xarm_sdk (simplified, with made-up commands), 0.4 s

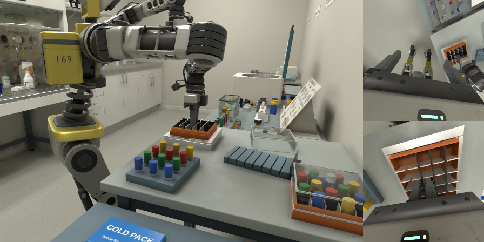R 332 -242 62, 0 0 -100, 78 62 0, 12. L 402 27 326, 0 0 -100, 0 -100 0, 110. Base. Camera -175 -983 337, 50 82 -28, 86 -51 3
right.set_servo_cartesian([331.8, -241.5, 61.6, 179.9, 0.2, 128.5])
right.set_gripper_position(91)
left.set_servo_cartesian([402.2, 26.6, 325.9, -180.0, 0.0, 0.0])
left.set_gripper_position(850)
base.move(0.0, 0.0, 0.0)

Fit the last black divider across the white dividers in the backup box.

right.set_servo_cartesian([346.0, -282.7, 95.4, 179.9, 0.2, 135.6])
